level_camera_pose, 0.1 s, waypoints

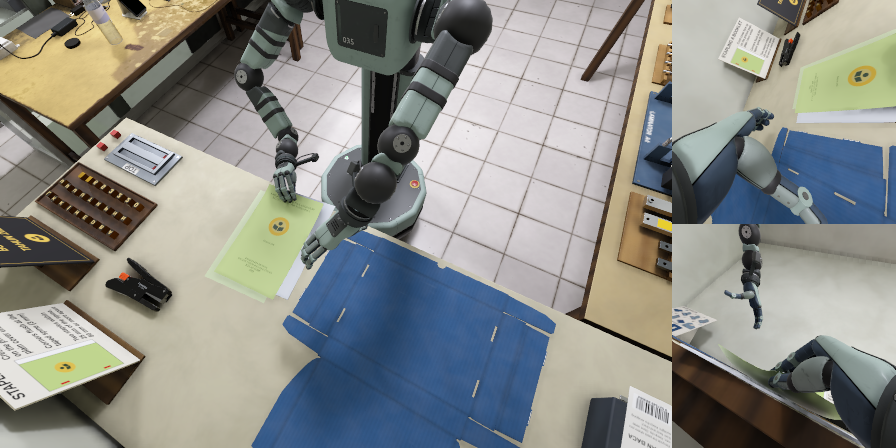R -173 784 520, 23 37 -90, -17 -89 -41, 0, tips 11 33 106, 18 42 105, 4 43 106, -11 42 101. L -43 650 309, 7 100 4, 89 -8 44, 81, tips 13 31 89, 18 -110 90, 3 -111 91, -11 -111 88. Base. Camera 1606, -6 87 48, 100 6 0
R457696380523537410483411459000t500500500i500500500m500500500r500500500 L489663327507600504589492544081t500500500i500500500m500500500r500500500 B500500500

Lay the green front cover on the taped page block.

Rt502516495i499490496m500496498r500501501 L489663327507600503589492545081m500501501
